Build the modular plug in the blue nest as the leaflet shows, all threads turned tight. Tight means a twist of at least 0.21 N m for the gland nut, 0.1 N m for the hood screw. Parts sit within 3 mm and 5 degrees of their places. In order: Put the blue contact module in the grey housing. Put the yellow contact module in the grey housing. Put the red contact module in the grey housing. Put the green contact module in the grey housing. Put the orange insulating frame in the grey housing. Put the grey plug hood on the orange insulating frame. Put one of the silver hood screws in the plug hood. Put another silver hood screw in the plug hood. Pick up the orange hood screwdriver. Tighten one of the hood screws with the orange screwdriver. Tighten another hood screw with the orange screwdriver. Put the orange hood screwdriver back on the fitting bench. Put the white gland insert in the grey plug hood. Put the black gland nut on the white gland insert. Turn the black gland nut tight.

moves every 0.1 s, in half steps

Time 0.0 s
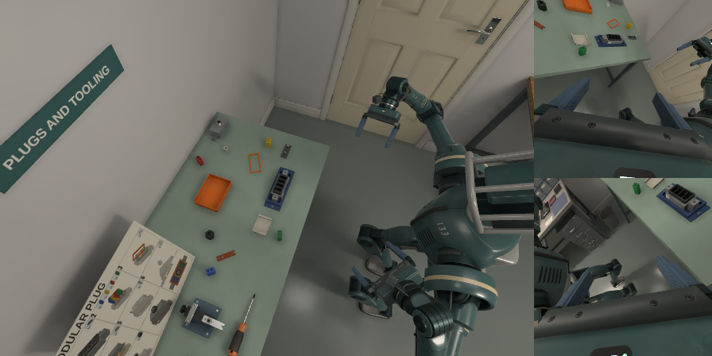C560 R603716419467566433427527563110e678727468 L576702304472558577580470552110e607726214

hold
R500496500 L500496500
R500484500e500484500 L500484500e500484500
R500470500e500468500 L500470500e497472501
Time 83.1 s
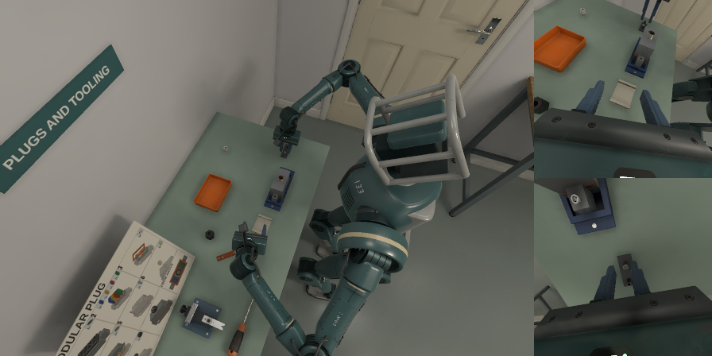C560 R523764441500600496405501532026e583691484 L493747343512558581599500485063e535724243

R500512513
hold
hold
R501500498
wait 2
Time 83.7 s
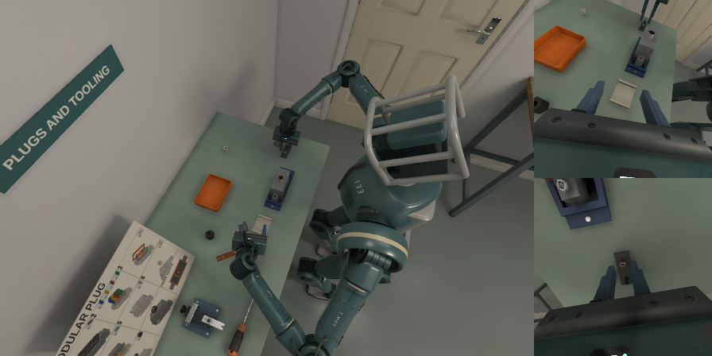C560 R523766443500600499405501532026e583691484 L493747343512558581599500485063e535724243

hold
R499500497
hold
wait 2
R502518501
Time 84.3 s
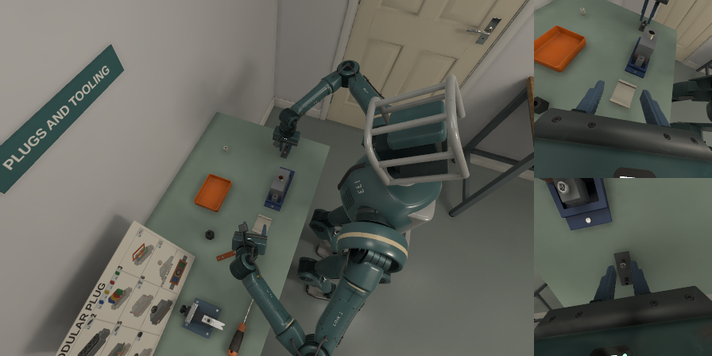C560 R523766442500600499405501532026e583691484 L493747343512558581599500485063e535724243

R502532501502500501500
R502526501
hold
hold
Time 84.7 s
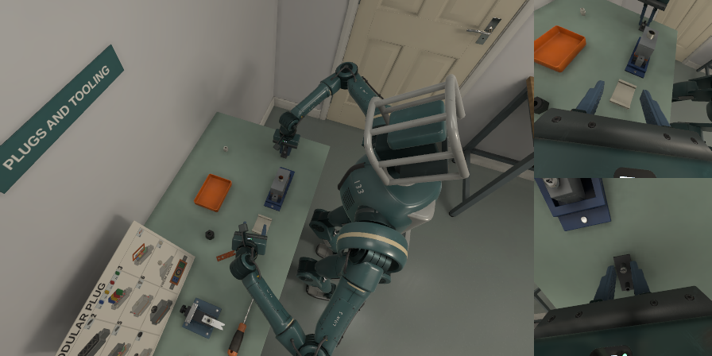C560 R524771442500600500405500532026e582693483 L493747343512558581599500485063e535724243

hold
hold
R499500502
hold
R499500502
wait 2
R500500500500500500497
hold
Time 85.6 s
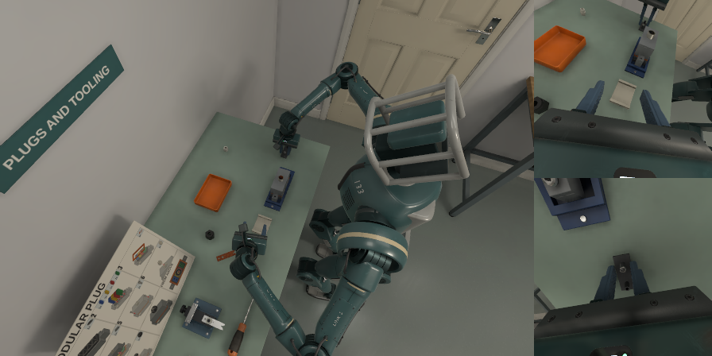C560 R523770443500600500405500532023e582693484 L493747343512558581599500485063e535724243

hold
R500500500500500500497
hold
R500500500500500500497
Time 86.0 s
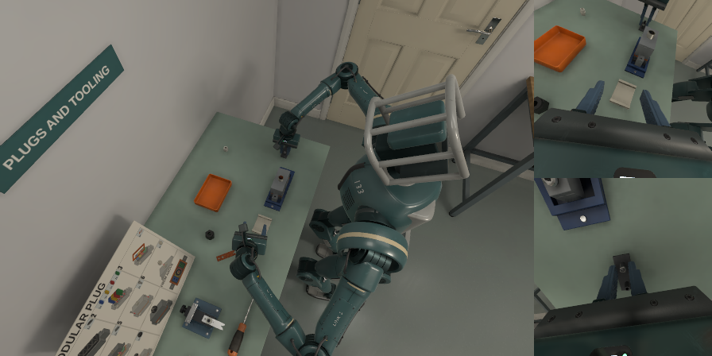C560 R523770443500600500405500532017e582693484 L493747343512558581599500485063e535724243

hold
R500500500500500500497
hold
R500500500500500500497
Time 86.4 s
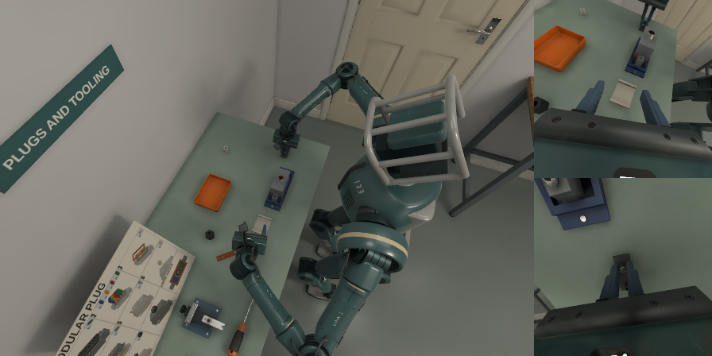C560 R523770443500600500405500532011e582693484 L493747343512558581599500485063e535724243

hold
R500500500500500500497
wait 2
R500498500
R500492500
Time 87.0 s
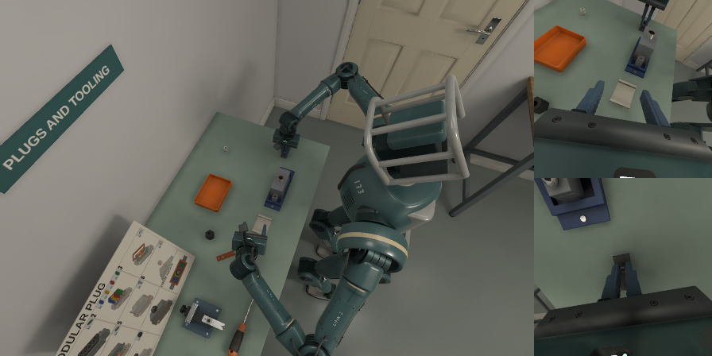C560 R523770443500600499405500532010e582693484 L492747343512558581599500485063e535724243

R500482500
R500472500
R500466500
R500458500
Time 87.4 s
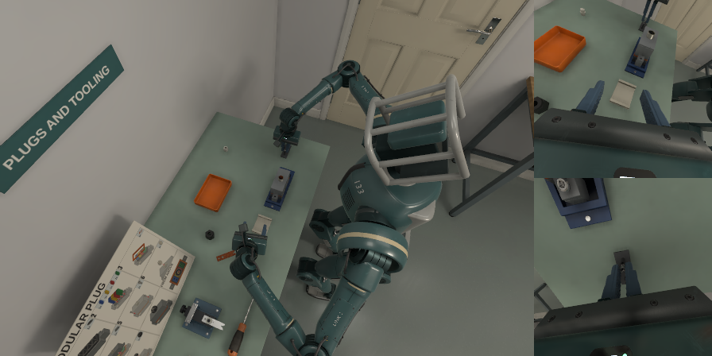C560 R523765443500600499405500532010e583692484 L493747343512558581599500485063e535724243

R498438499
R498418493
R496410482
R490430453501502498500e467466485
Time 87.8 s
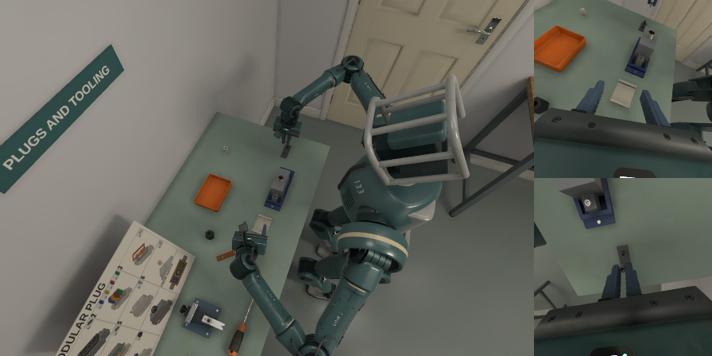C560 R523747440500600499405500532010e584686484 L493747343512558581599500485063e535724243

R484458421e441472474
R481482403500502500500e426482463
R481496399500502500500e420488455
R481502399500502500500
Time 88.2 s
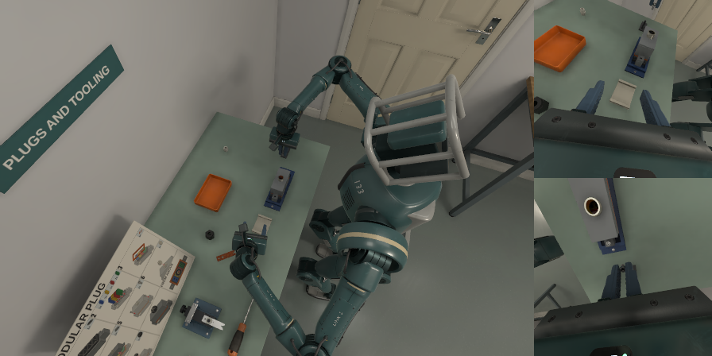C560 R519744419501600500406501533010e569681477 L493747343512558581599500485063e535724243

R479502398
R479500396500502500500
R479500396
R479500398497502501500
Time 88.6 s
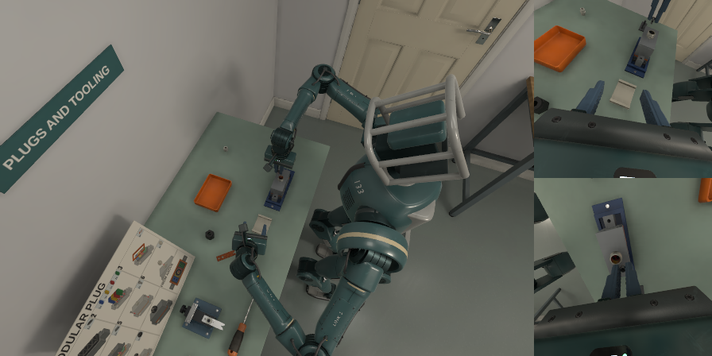C560 R514744397501600500406501535010e553681463 L493747343512558581599500485063e535724243

R481506403497502501500e442498426
R484532421e454508436
R489558444500502500500
R494566473
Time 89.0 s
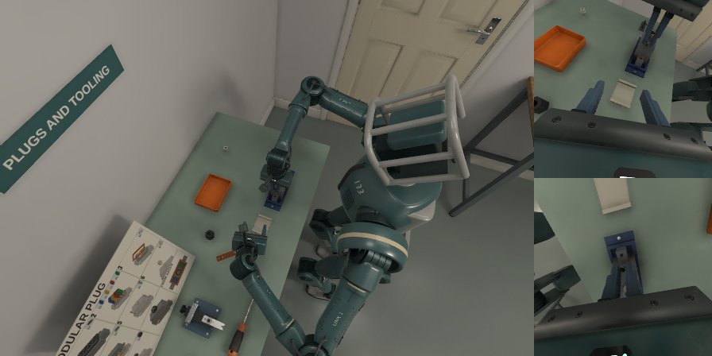C560 R511752381502600500407502536010e542683449 L492747343512558581599500485063e535724243

R498554493499500502500
R502532501
hold
hold
hold
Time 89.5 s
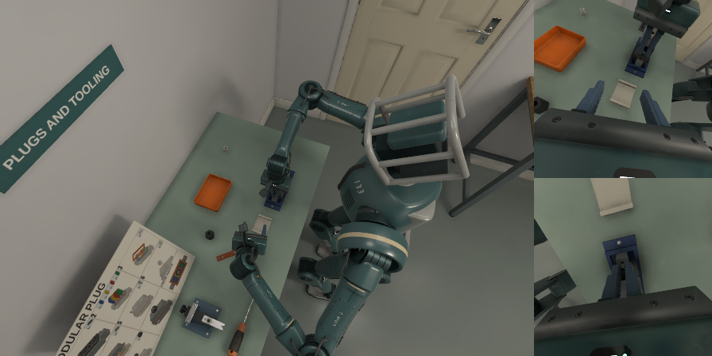C560 R511758381501600499407501536010e541687448 L493747343512558581599500485063e535724243

R500508500
R502516501
R502520501498500499500
R500516500
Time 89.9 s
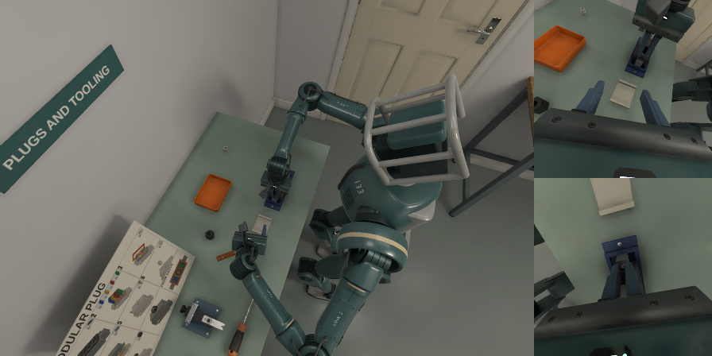C560 R511761381501600499407502536010e541689448 L493747343512558581599500485063e535724243

R499514502
R500512500
R500508500
hold
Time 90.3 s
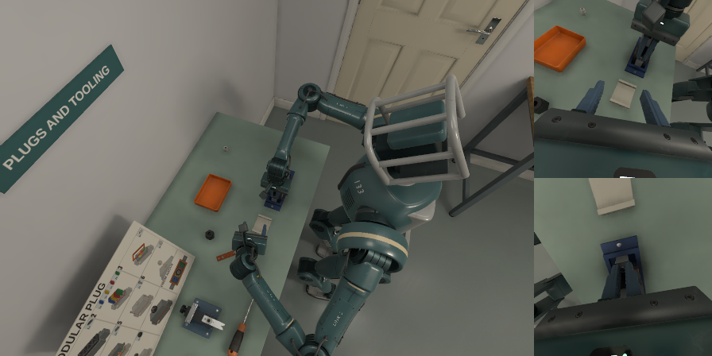C560 R512763381501600499407502536010e541690448 L493747343512558581599500485063e535724243

hold
R498500499500500500513 L500500500500500500487
hold
hold
hold
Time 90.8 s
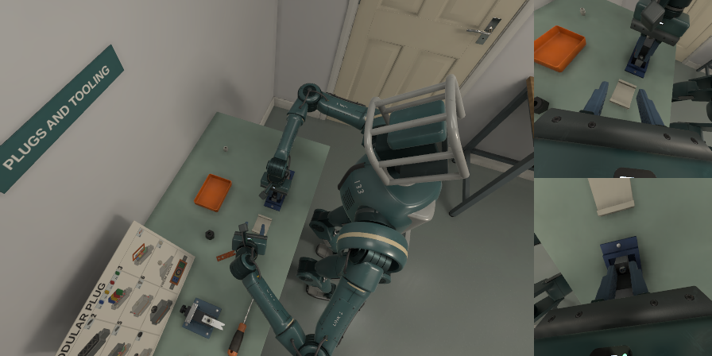C560 R511763381501600499407502536023e541690448 L493747343512558581599500485050e535724243

R502494501 L499500497
R502468501 L498496480493502502500
R497438501 L497494459486502504500
R491422510492500504500 L493502432477504505500
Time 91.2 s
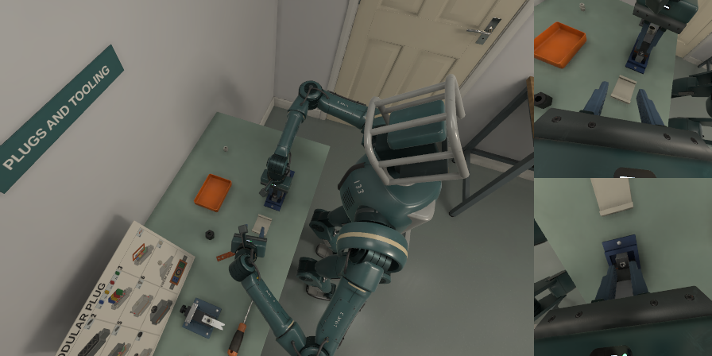C560 R511756382501600499407501536023e542687449 L492747339512562578599501484050e535721241

R485422520485502508500 L491516413470506507500
R476450534475504511500 L490522404467508510500
R469482542468504513500 L490524402465508510500
R463498547466504514500 L490524404465508510500
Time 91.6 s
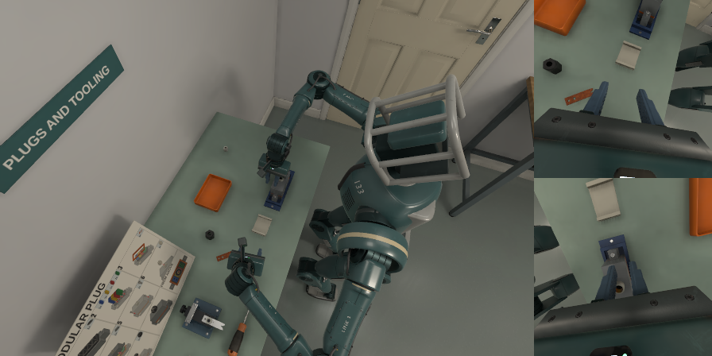C560 R506745388493598482407500538023e550686461 L490751319511579561598503478050e539709234

R463498547465504516500 L488522403465508510500
R466498546465506516500 L488522401466508508500
R466498546465506516500 L488522401466506508500
R463496547465504516500 L490522402465506510500
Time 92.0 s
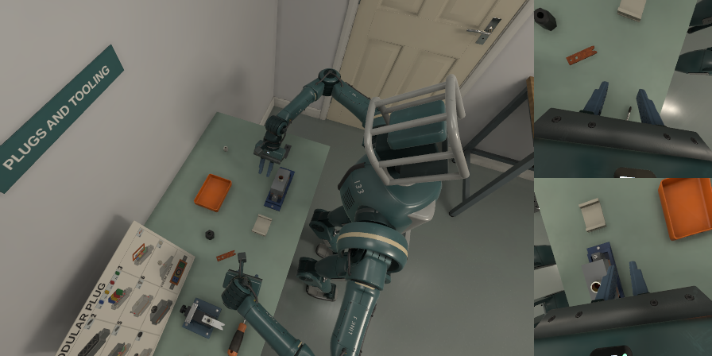C560 R499745399480589458409499542023e563694473 L487755298509592538596503472050e542697231

R465496548465504516500 L488520401465508510500
R465496548465504516500 L488520401465508510500
R463496547466504514500 L488520401465506510500
R463494547468506515500 L488518401466506508500
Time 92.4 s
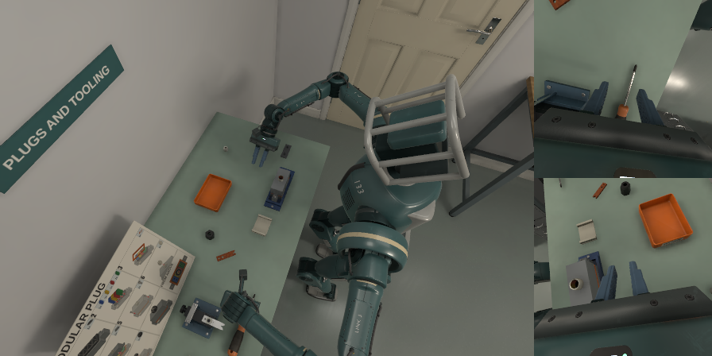C560 R491743409469572438411500545023e574702479 L485760276503599513594502466050e545685230

R466496546470506515500 L489518406468506508500
R479514533477504511500 L493524430477506507500
R488532517487502506500 L494526460486504504500
R496526505 L497518484
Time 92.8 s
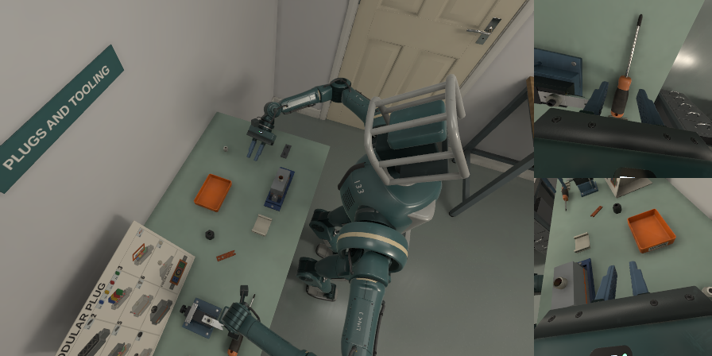C560 R486746417461558428412500548023e578710480 L483764261499600496592500462050e545681230

L499508496
hold
R500500500
L500502500
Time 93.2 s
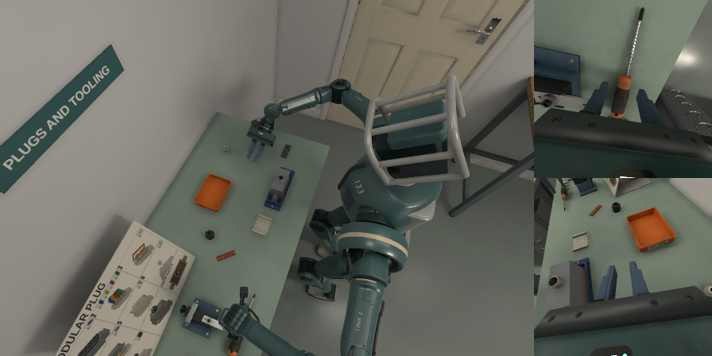C560 R486747417461558428412500548023e578710479 L483766261499600495592499462050e545682230

L502522501498500499500
L504542499
L504550499499498502500
L503544499499498502500
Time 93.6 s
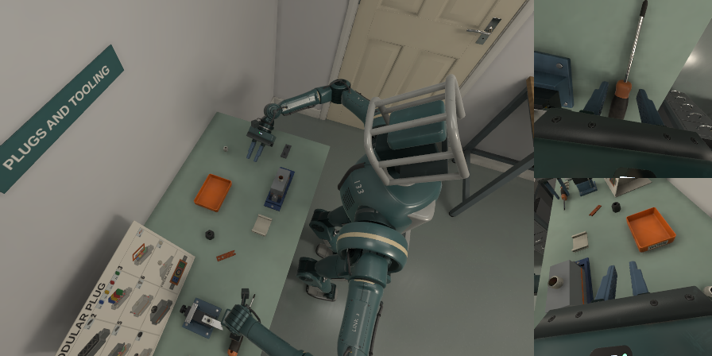C560 R486747417461558428412500548023e578710479 L484774260498600494593500463050e544686230

L502526501
hold
hold
L500500500
R500500500500500500533 L500500500500500500460
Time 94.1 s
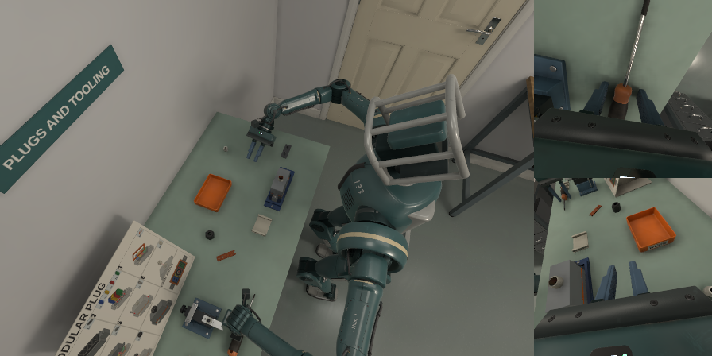C560 R486747417461558428412500548023e578710479 L484776261498600494593500463050e544688230

L500500500500500500460
L500500500500500500460
L500500500500500500461
hold
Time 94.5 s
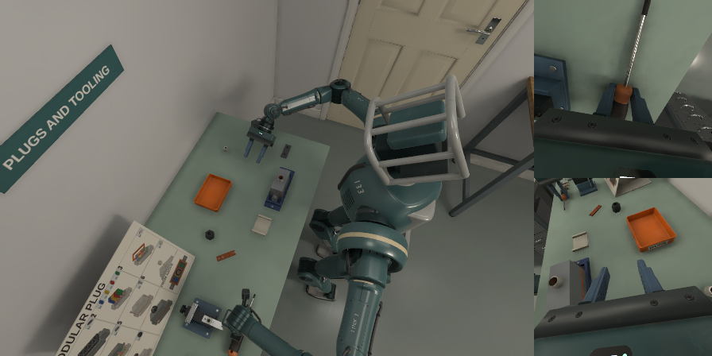C560 R486747417461558428412500548053e578710479 L484776261498600494593500463027e544688230

hold
hold
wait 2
Le503510497
Re497492501
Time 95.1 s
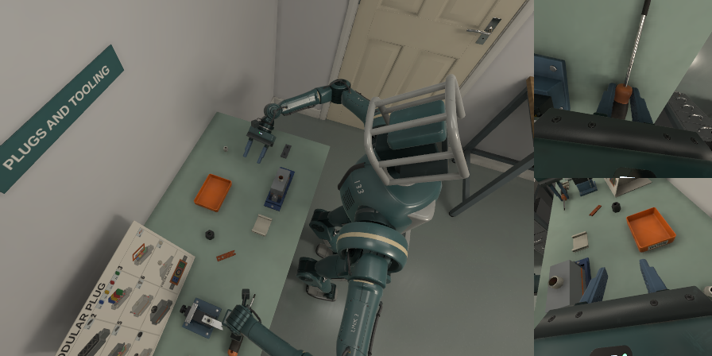C560 R486747417461558428412500548056e578710479 L484776260498600494593500463026e544689230

hold
L501502498
Re500498500 Le504508499
hold
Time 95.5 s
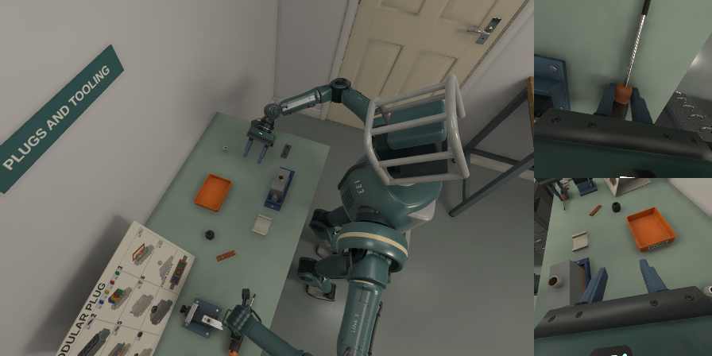C560 R486747417461558428412500548056e578709480 L484776261498600494593500463026e545690230

L501502498
hold
hold
Re501500498 Le503508499
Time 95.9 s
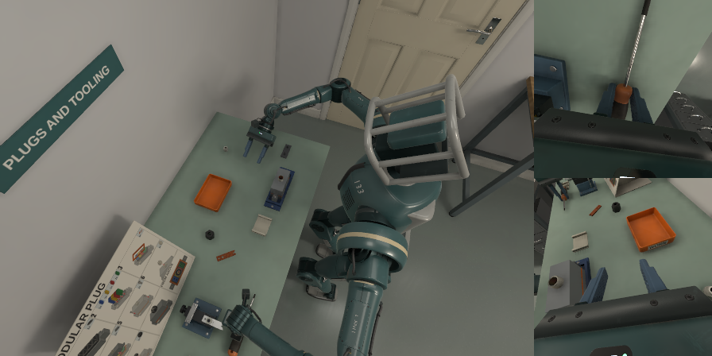C560 R486747417461558428412500548056e578709480 L484776261498600494593500462026e545690230

R504486501502502501500 L503486499
R511464504508508503500 L501460498
R522444509513514504500 L502430501
R532434513519520506500 L501412503
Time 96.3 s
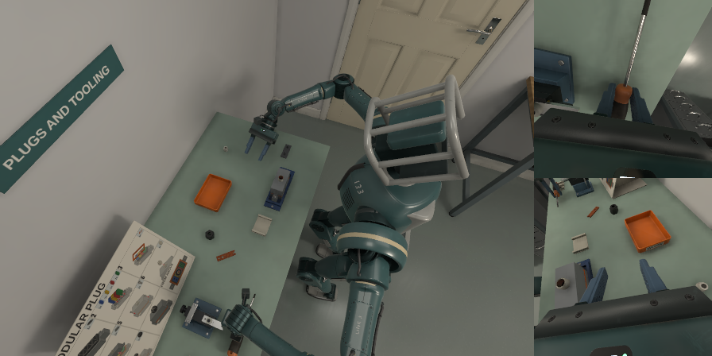C560 R488741418456561434415496553056e582704482 L484768260498600494593500462026e548688229

R535432514523524506500 L502418501
R537430514523526506500 L500436500
R537430516523526506500 L500460500502476501500e505502497
R537432516523526506500 L500484500503438503500
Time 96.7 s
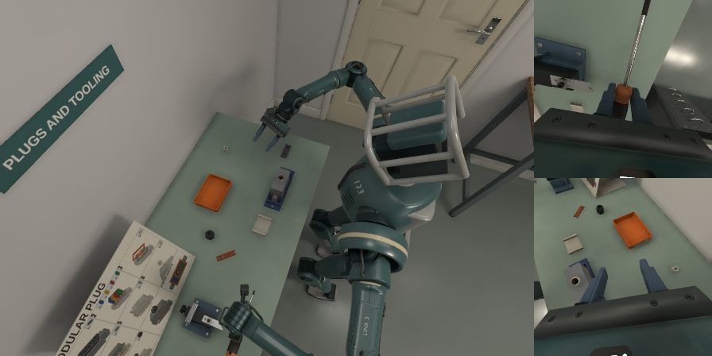C560 R496726421443569455427482565056e591692486 L484754260498600494595500469026e551686228

R537430516523526506500 L500498500503412505500
R538430519523526508500 L500502500503406505500
R539430517523526508500 L499500502503406505500
R539430517523526506500 L500500500503406505500
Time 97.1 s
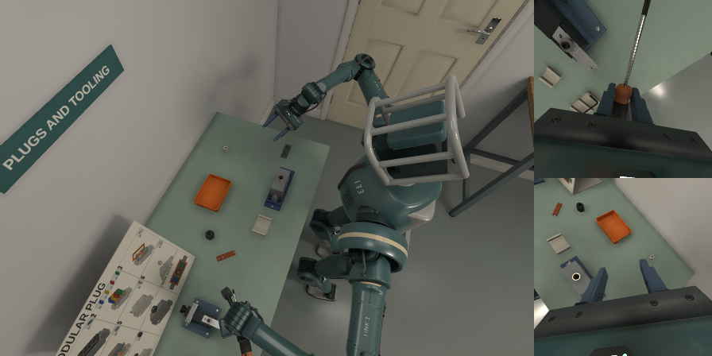C560 R505710425433571480442466574056e595685487 L484754261498600494594504535026e551686228

R533440515520522504500 L500500500503406505500
R524454510516518503500 L500500500503406505500
R515472507510512501500 L500498500503406505500
R506488502 L500498500503406505500
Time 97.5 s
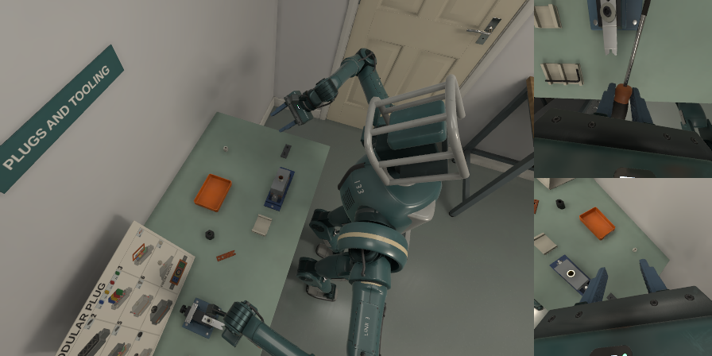C560 R511700427429571498453455576056e594679486 L484754260497600494549506587026e551685228

L500488513502428501500
L502474532504464495500
L503470560507488492500
L505476588510494489500
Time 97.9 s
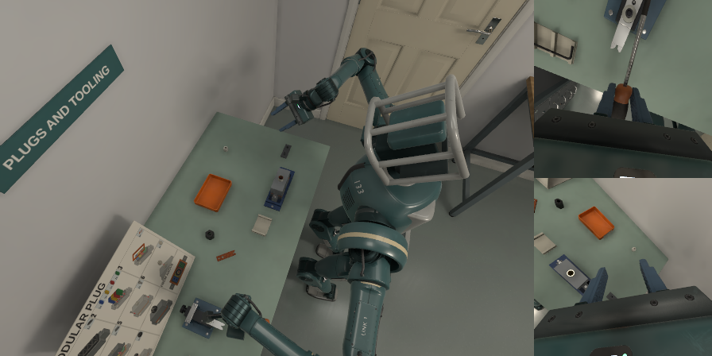C560 R511700427430571498453455576056e594679486 L484749267501600497517503598026e548688229

L507482608511492485500
L505484611512490483500e429542531
L505484611514492484500e431534538
L506482609514492484500e434530541
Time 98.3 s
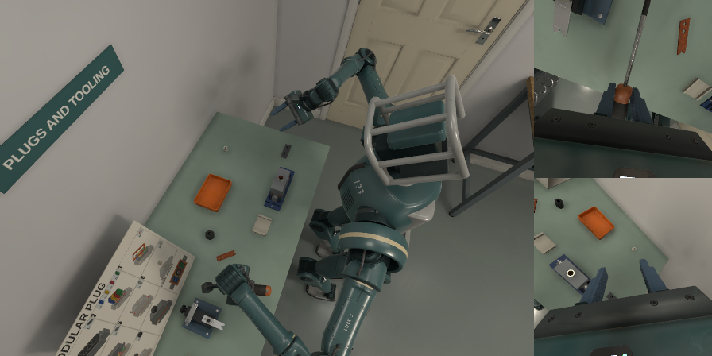C560 R511700427430571498453456576056e593679486 L486746291513599506510492599026e533697235

L508484610512490483500
L505484611511490485500
L505484611513492485500
L505482611514492484500
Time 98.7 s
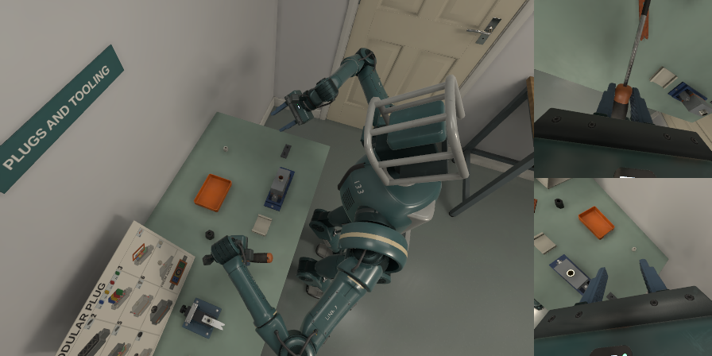C560 R511700427430571498453456576056e593679486 L487742315524596516502483598026e519703247

L505482611514490484500
L505484611513490485500
L506484609513490485500
L505482611513490485500
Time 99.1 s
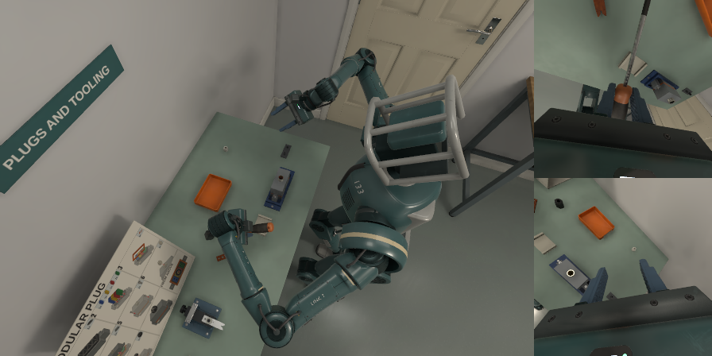C560 R511700427430571498453455576056e593679486 L489739339533590527492474596026e508708261

L505482611514490484500
L505482611514492484500
L505482611513490485500
L503480611513490485500
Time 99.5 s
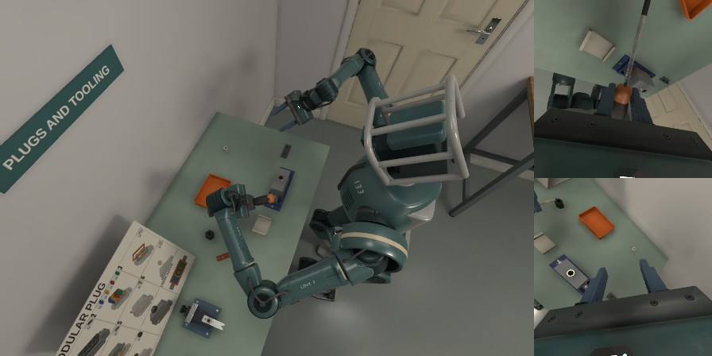C560 R511700427430571498453456576056e593679486 L490735363542582538482466592026e501711278

L503480611513490485500
L503482611513490485500
L503482611513490485500
L503482611513490485500
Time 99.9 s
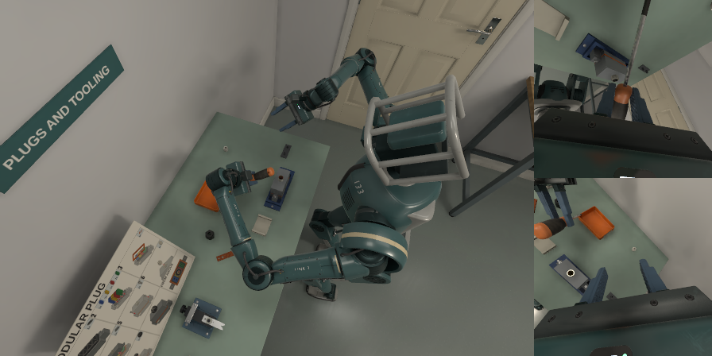C560 R511700427430571498453456576056e593679486 L491731387548573549471461587026e498712296

L503480611513490485500
L503480611516490484500
L503480611516490484500
L502482610513490485500
